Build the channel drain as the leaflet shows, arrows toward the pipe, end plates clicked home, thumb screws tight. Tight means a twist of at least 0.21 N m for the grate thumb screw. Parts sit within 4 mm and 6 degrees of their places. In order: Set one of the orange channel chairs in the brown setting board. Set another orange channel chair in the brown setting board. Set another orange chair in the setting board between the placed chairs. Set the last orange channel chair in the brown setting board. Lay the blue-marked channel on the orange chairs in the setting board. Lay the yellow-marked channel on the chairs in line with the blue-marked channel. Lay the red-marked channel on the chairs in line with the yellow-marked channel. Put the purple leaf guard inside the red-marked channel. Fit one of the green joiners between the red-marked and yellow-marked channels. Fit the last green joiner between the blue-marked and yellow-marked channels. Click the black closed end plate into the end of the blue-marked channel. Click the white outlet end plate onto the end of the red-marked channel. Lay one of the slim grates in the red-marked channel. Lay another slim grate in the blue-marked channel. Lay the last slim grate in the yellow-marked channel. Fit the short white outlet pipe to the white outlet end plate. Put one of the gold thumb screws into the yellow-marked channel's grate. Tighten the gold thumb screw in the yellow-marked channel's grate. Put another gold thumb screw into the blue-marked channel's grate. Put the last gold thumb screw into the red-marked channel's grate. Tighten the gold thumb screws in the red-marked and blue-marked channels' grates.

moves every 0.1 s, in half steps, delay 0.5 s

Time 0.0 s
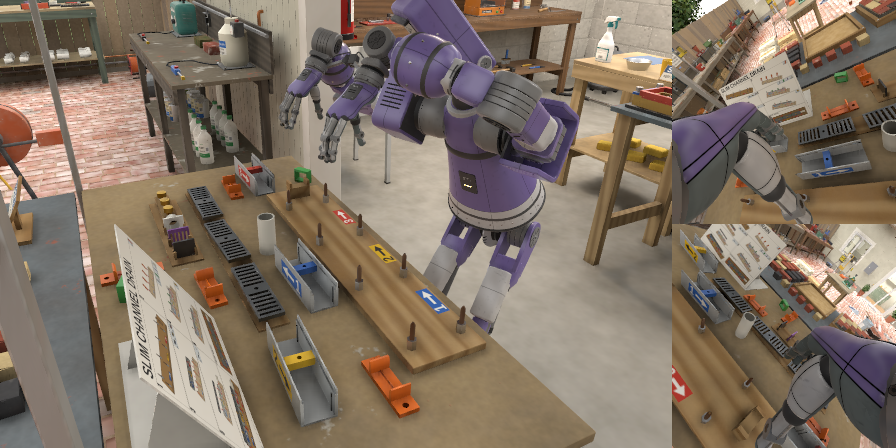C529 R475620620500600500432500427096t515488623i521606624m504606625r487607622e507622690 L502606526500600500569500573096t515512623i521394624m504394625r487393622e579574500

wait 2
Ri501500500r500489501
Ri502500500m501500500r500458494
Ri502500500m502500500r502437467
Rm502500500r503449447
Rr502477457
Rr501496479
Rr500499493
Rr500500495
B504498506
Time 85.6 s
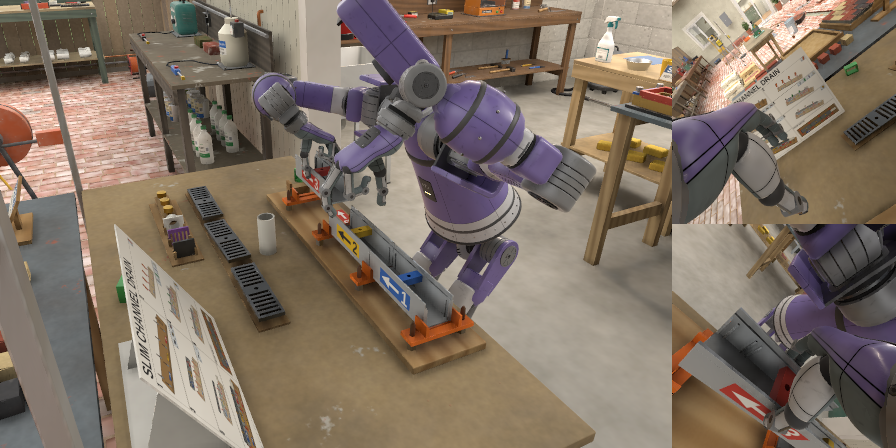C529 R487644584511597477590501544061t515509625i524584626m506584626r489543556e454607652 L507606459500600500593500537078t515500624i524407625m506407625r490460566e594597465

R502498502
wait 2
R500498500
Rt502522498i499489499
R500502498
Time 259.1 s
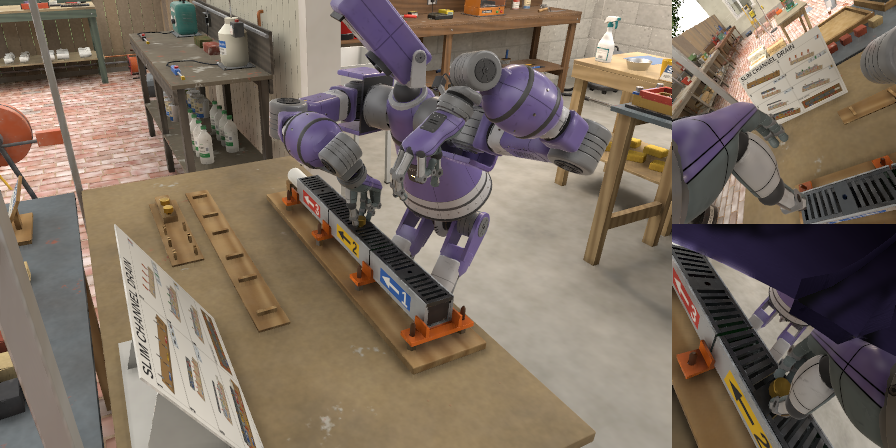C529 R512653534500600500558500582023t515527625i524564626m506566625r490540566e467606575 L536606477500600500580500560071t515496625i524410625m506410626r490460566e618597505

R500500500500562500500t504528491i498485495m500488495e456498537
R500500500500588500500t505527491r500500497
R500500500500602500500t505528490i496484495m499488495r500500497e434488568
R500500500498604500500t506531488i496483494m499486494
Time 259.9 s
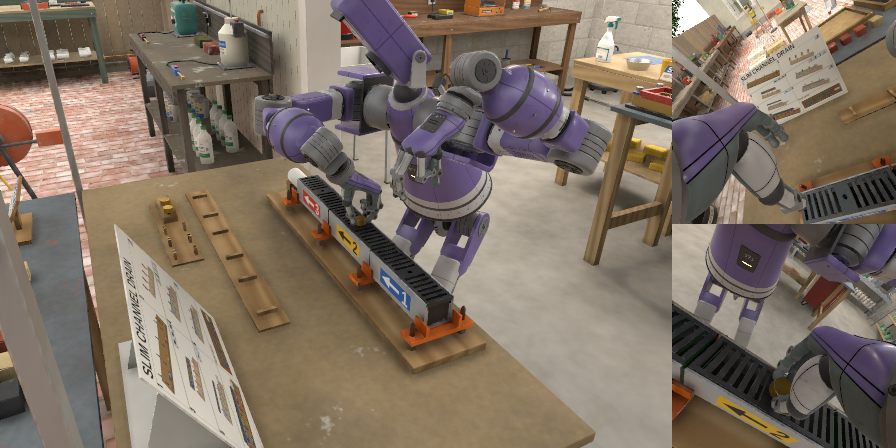C529 R512653534499600500596501527018t513529624i525562626m506563625r490540562e454605587 L536606477500600500580500560071t515496625i524410625m506410626r490460566e618597505

R500500498500576500500e527394522
R500500498500566500500
R500500500500560498500m501485493r500501499e542420503
R500502500500560500500t506533486m501486493e524462496
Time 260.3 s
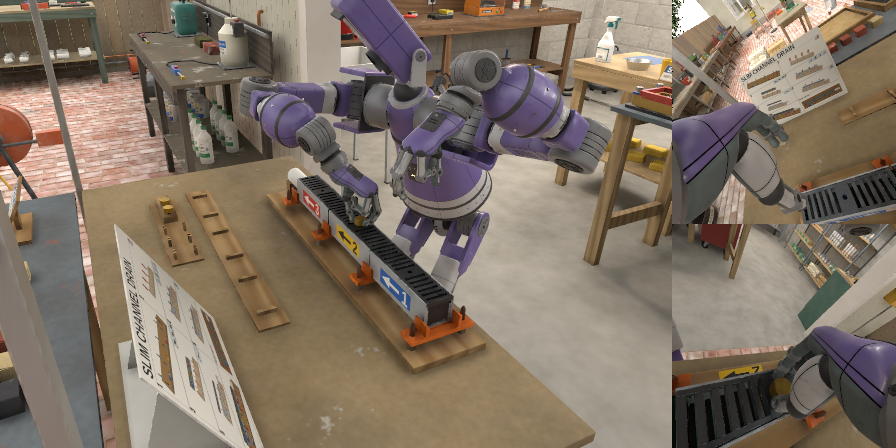C529 R512653534499600500588501452018t513530624i524562626m505563625r490541558e446594601 L536607477500600500580500560071t515496625i524410625m506410626r490460566e618597505

R502502502500570500500t505526490i497484494m501489495r500501499e499516486
R500502500500582500500t506529489i497482494m500487495r500501499e492540472
R500500498498572500500t507532487i497481493m500485494
R500500498498540500500t508535484i496479491m500484492
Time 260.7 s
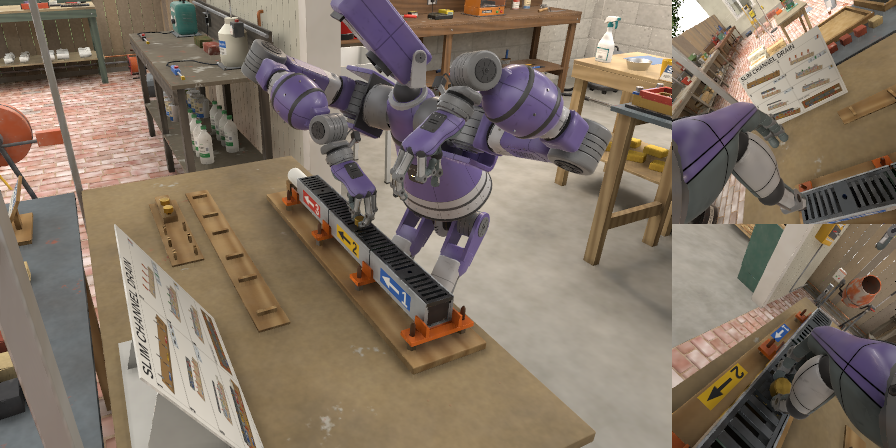C529 R512653534500600500553500415018t514530624i524562626m505563625r490542557e453574604 L536606477500600500580500560071t515496625i524410625m506410626r490460566e618597505

hold
Rt507533486i496481493m499485493
Rt507534486
R500500500502522500500t507536485i496479492m499484493
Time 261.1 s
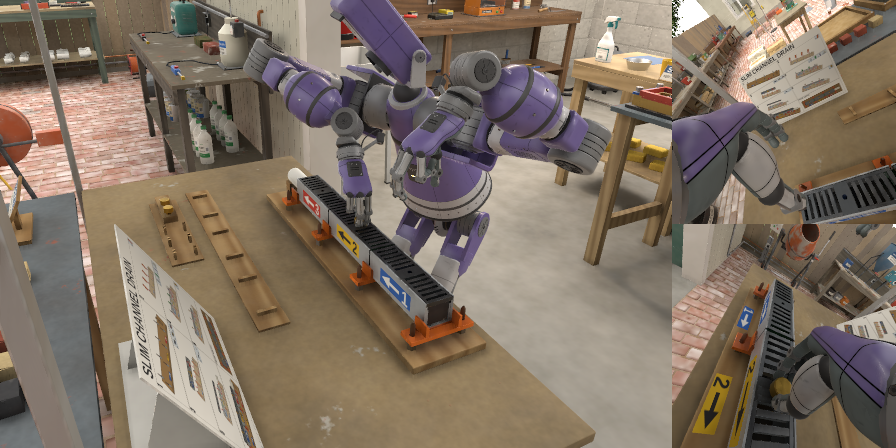C529 R512653534500600500504500400018t514530624i525562626m506563625r490543556e453577600 L536606477500600500580500560071t515496625i524410625m506410626r490460566e618597505

R500502498502568500500
R500500498500582500500t507533486i495480492m500485493e555484446
R500500500498548502500t507528490i496484494m500488495
Rt509531488i496482493m500487494
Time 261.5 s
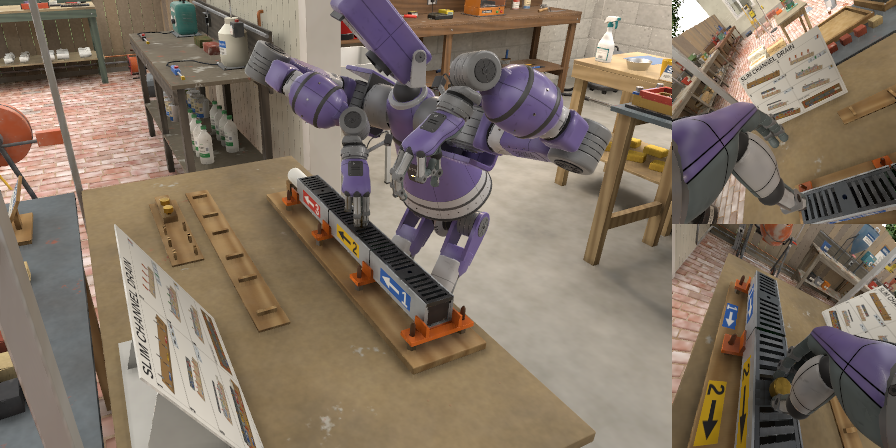C529 R512653534500600500499500400017t514530624i525562626m505563625r490543556e454578599 L536606477500600500580500560071t515496625i524410625m506410626r490460566e618597505

R498500500500502500500t510534485i496480492m500485493
Rt510536484m500484492
R498502500500524500500e511508483
R498502500500568500500e537520452
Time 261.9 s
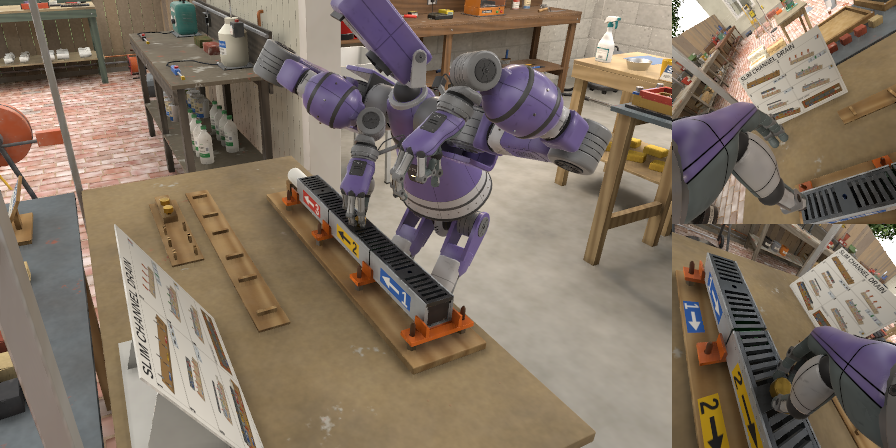C529 R512653533500600500458500409018t512530624i524562626m505563625r490543556e462575591 L536607477500600500580500560071t515496625i524410625m506410626r490460566e618597505

R500500500500580500500
R500500500500548502500
R500500500500516502500
Rt515536484
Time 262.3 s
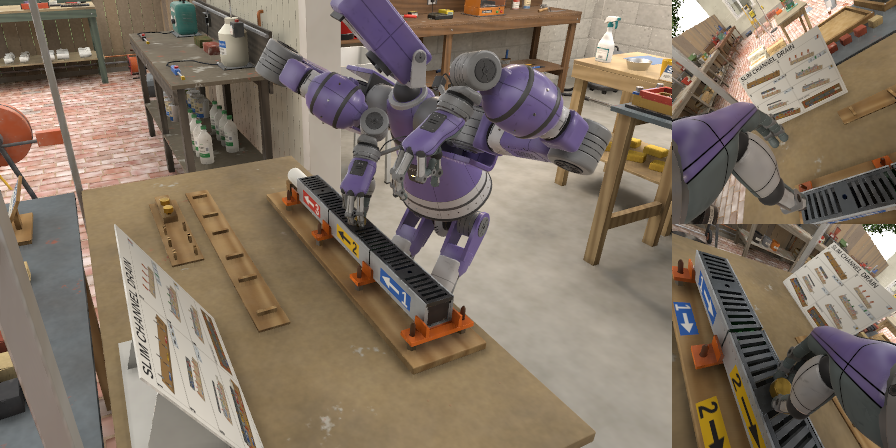C529 R512653533500600499451500413018t513530624i524562626m505563625r490543556e463576590 L536606477500600500580500560071t515496625i524410625m506410626r490460566e618597505

hold
R498500500502502500500
R498500500502510500500t516536484m500482492
R498500500500518500500e505516488
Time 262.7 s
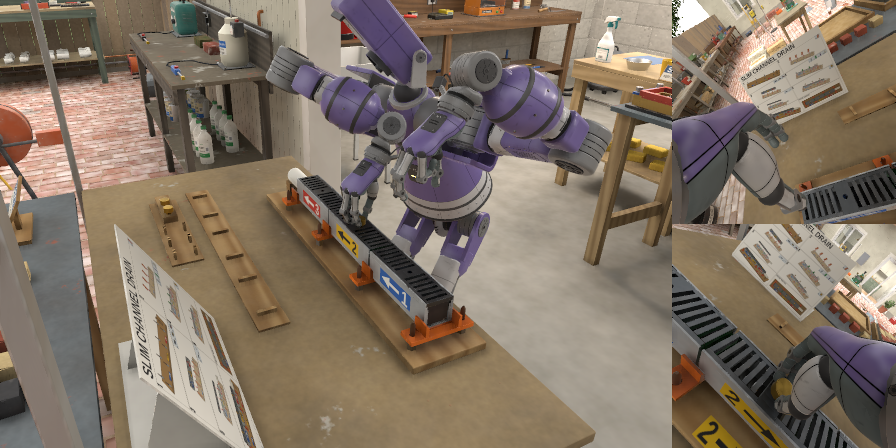C529 R512653533499600499423499436017t509530624i524561626m505564625r490543556e469578583 L536606477500600500580500560071t515496625i524410625m506410626r490460566e618597505

R498500500500516500500
Rt518536484m499482491
hold
hold
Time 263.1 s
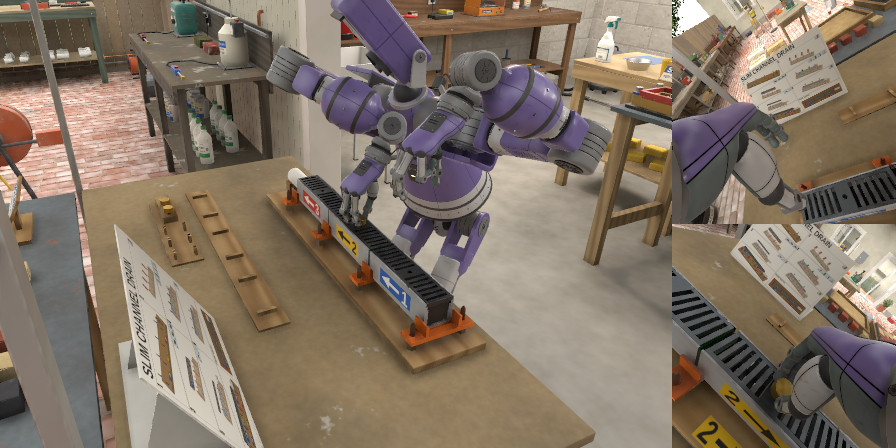C529 R512653533499600500422500438017t509530624i524561626m506564625r490543556e470578582 L536606477500600500580500560071t515496625i524410625m506410626r490460566e618597505

R500500500500510500500t518537483i496481492e499516492
R500500500500518500500e499528486
R498500500500516500500
hold
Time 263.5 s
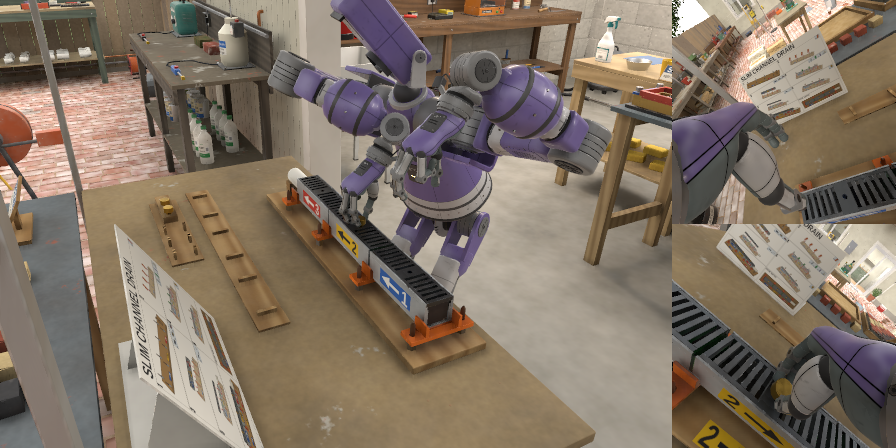C529 R512653533499600500418500443017t510530624i524560626m507564625r490543556e470580581 L536606477500600500580500560071t515496625i524410625m506410626r490460566e618597505

Rt518537483m497481491
hold
hold
R498500500500512500500t518537482m501484492e497520492
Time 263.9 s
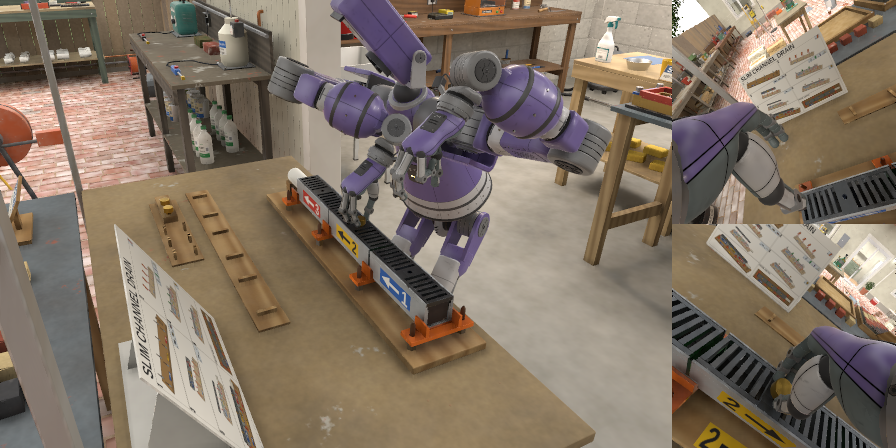C529 R512653533500600500414500450018t511530624i524560626m508564625r490543556e470583579 L536606477500600500580500560071t515496625i524410625m506410626r490460566e618597505

R498500500500520500500e499532486
R498500500500516500500
Rt506533485m501483492
R504500506t490512495m501490496
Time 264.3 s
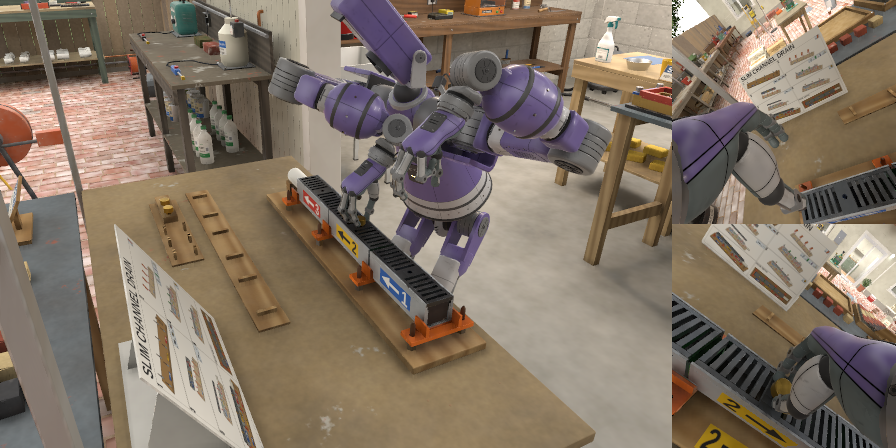C529 R512653533500600500413500450017t512530624i524560626m503563625r490543556e470584579 L536606477500600500580500560071t515496625i524410625m506410626r490460566e618597505

Rt489508497i499487495
Rt489509496m500491496
R508498503t490510495i499485494m499490495
R508492503t490511495m499489495
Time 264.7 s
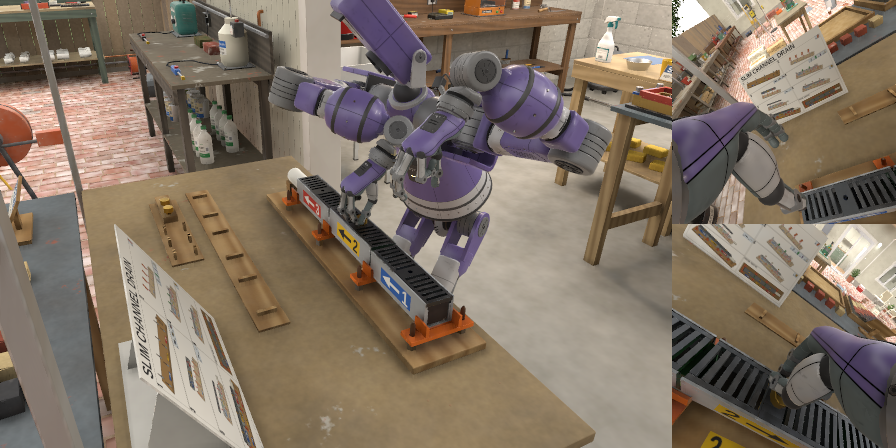C529 R511653533500600500409500459000t531555614i521554623m505555622r490543556e470588577 L536607477500600500580500560071t515496625i524410625m506410626r490460566e618597505

R508492503i498485494
Rt489510495m500490495
Rt488503499i498490497m500493497r500501498
R502500500500500500500t487495502i499494499m501497499
Rt487487505i500498501m501501501r500501498
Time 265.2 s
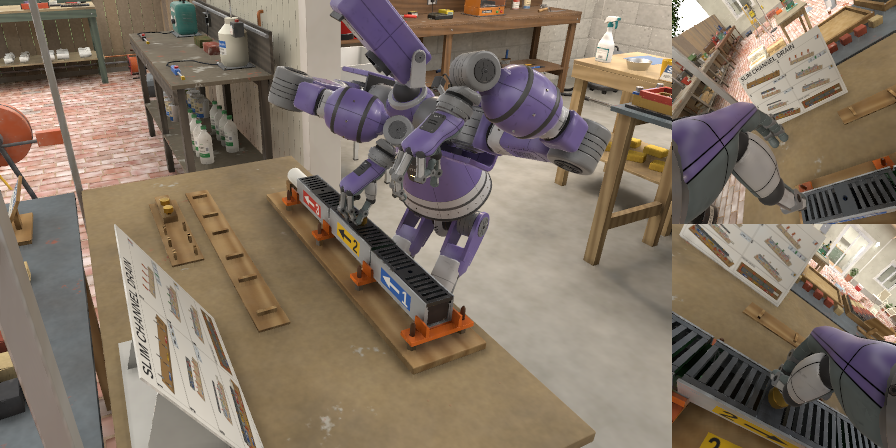C529 R511652533499600500409499459000t531554616i522554624m505555622r490543556e470587577 L536607477500600500580500560071t515496625i524410625m506410626r490460566e618597505

Rt487485504i501500501m501502501r500500501
Rm500502501r500499503
R504500504r500498504
Rt493489504i500501500m500502500r500498504
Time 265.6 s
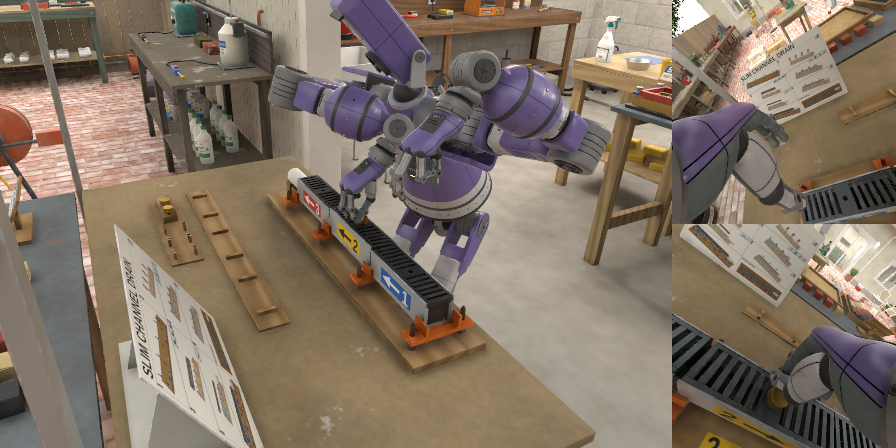C529 R511652533499600500409499459000t530554617i521554625m505555623r490544554e470587577 L536606477500600500580500560071t515496625i524410625m506410626r490460566e618597505

Rt492484506i501506501m500506501r500498505
Rt490477506i501515501m500512501r500498506
Rt490474506i501515500m500513501r500499506
Rt488471506i501512499m500509500r500500505
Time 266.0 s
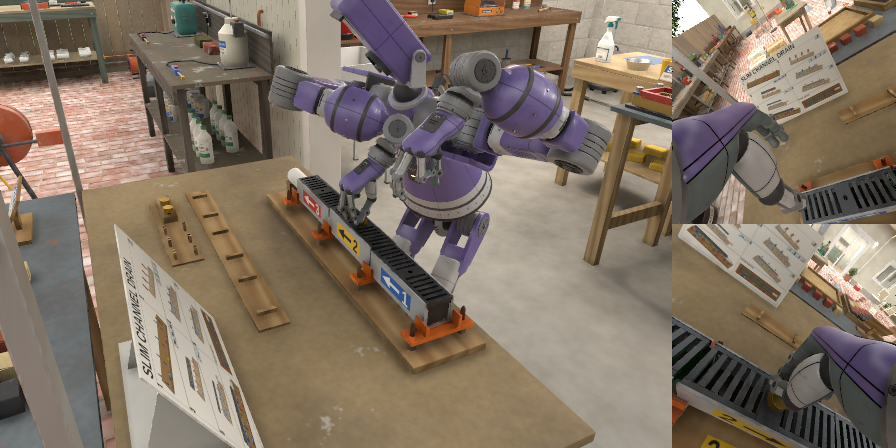C529 R510652532499600500408499460000t527547617i522555627m506556624r490543556e470587577 L536607477500600500580500560071t515496625i524410625m506410626r490460566e618597505

Rt486469506i500505499
Rt483466506i500501499
Rt481464506i500499499
Rt478462504
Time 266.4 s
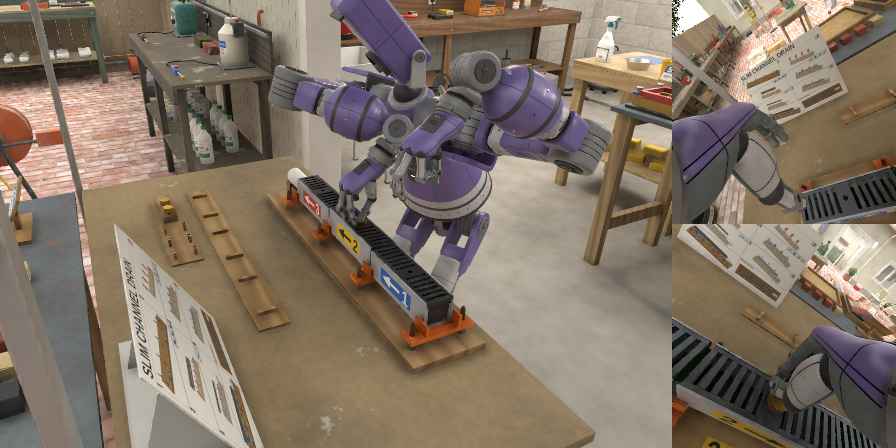C529 R510652532499600499408499460005t527545618i523565627m506565625r490540562e470587578 L536607477500600500580500560071t515496625i524410625m506410626r490460566e618597505

Rt476462502
Rt474462501
Rt473461500
Rt472459499
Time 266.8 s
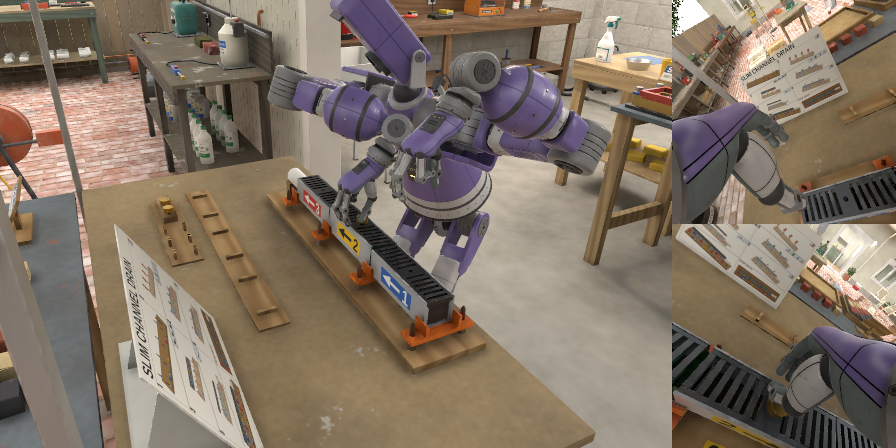C529 R509651531499600499408499461017t525539620i523572626m506571625r490541566e470587578 L536607476500600500580500560071t515496625i524410625m506410626r490460566e618597505

Rt471459498
Rt471459498
Rt472459498
Rt474458498
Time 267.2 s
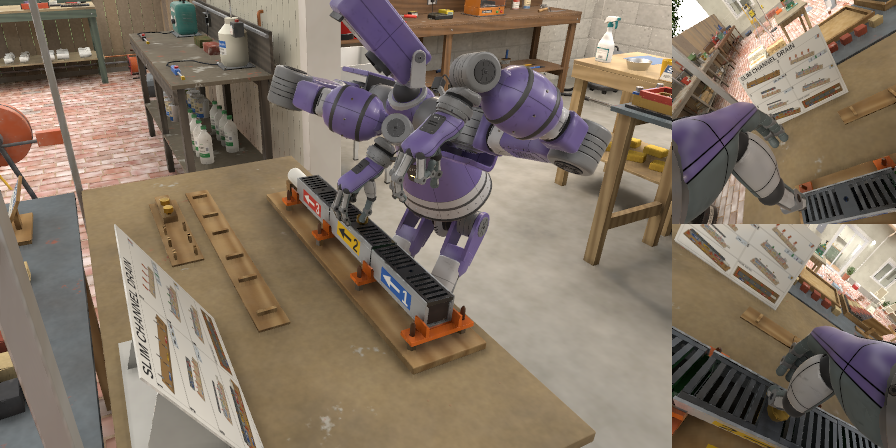C529 R509651530499600498408499461020t523536621i523571625m506571625r490541566e470587578 L536607476500600500580500560071t515496625i524410625m506410626r490460566e618597505

R514510523
R511510517t473459497
R509508511t472461497
R509508509t473463497
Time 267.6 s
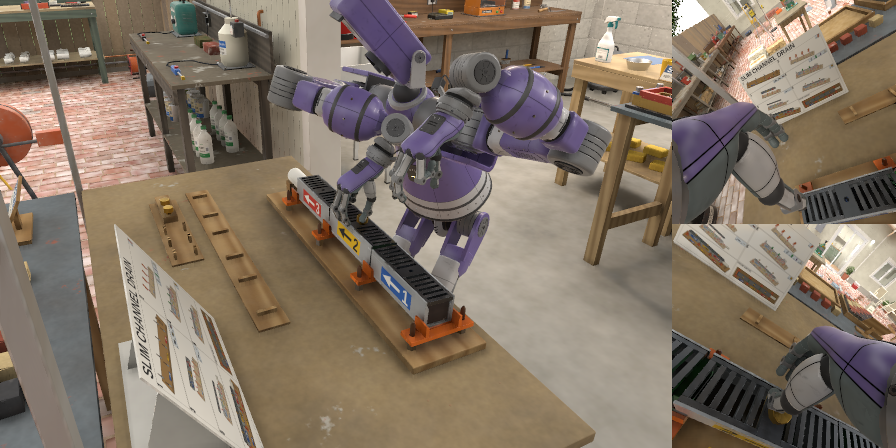C529 R509650530499600498408498462022t522534622i523571625m506571625r490541566e470587578 L536607476500600500580499560071t515496625i524410625m506410626r490460566e618597505

R506506506t474466496
R504506504t476468496
R502504502t478471496
R500500502t480475496
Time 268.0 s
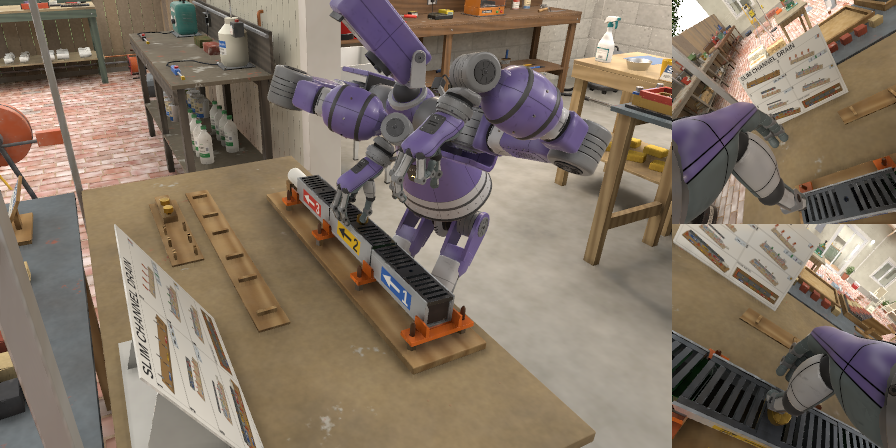C529 R509650530499600498408499462025t521531624i523571625m506571625r490541566e470587578 L536607476500600500580500560071t515496625i524410625m506410626r490460566e618597505

R498496502t482479496
R498490502t484483497
R500482502t486487497
R500476504t493498498
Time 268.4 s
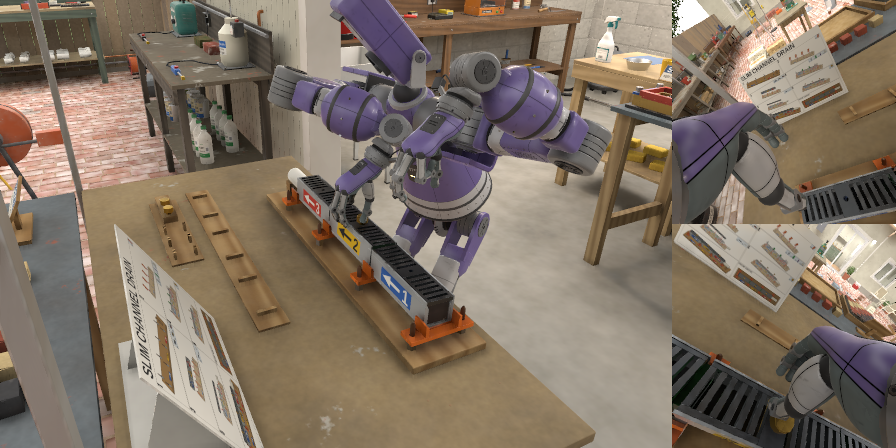C529 R508650527499600499408499461032t515524624i523571625m506571625r490541566e470587578 L536607476500600500580500560071t515496625i524410625m506410626r490460566e618597505

R505474508t512514502
R513474519t515516503
R522476529t512513502
R526484532
